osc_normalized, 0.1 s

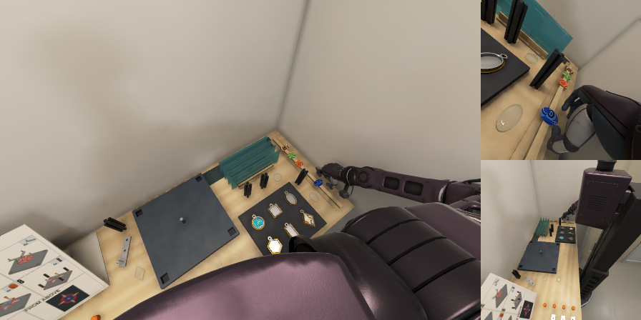R 315 -439 883, 0 0 -100, 98 18 0, 18, tips 14 18 91, 14 61 92, 5 37 62, -9 33 55, -18 33 50. Base. Camera 115 -26 1554, 50 -17 -85, -33 -95 0

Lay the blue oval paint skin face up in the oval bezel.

[0.008, 0.024, -0.042, 0.002, -0.001, 0.015, 0.54, 0.000, 0.000, 0.000, 0.000, 0.000, 0.000, 0.000, 0.000, 0.000, 0.000, 0.000, 0.000, 0.000, 0.000, 0.000, 0.000, 0.000, 0.000]
